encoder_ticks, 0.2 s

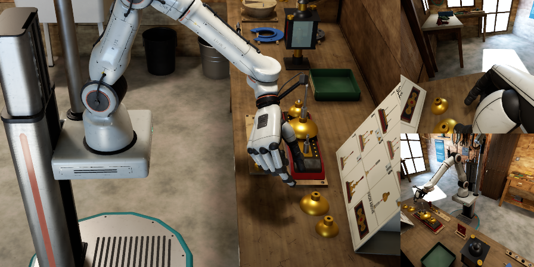R joints 11 15 114 -81 63 148, 598 -289 107, 50 -30 -81, -53 -85 -1, 27, tips 21 33 176, 21 101 178, 9 62 105, -14 57 94, -31 55 85. Torso joints 440. Base. Camera 325 -1452 1040, 1 82 -57, 100 -2 -1
2171,2224,3349,1128,2765,3737,27,21,33,176,21,101,178,9,62,105,-14,57,94,-31,55,85,440,0,0,2048

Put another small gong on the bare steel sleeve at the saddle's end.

2211,2309,3264,1119,2781,3754,27,21,33,176,21,100,178,9,62,104,-14,57,94,-30,55,85,440,0,0,2048
